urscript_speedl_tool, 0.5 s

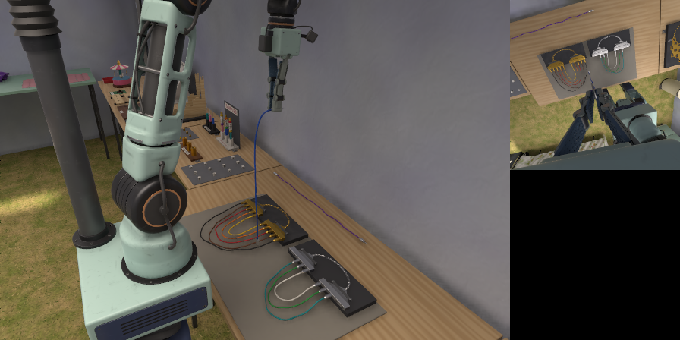R 48 287 901, -7 99 -10, 47 -6 -88, 8. Base. Camera 791, -1 47 88, 100 1 0

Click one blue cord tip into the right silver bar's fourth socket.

speedl(in_tool([-0.015, 0.020, 0.047, -0.05, -0.11, 0.00]), a=5)
rq_move(255)
set_base([0.000, 0.000, 0.000])
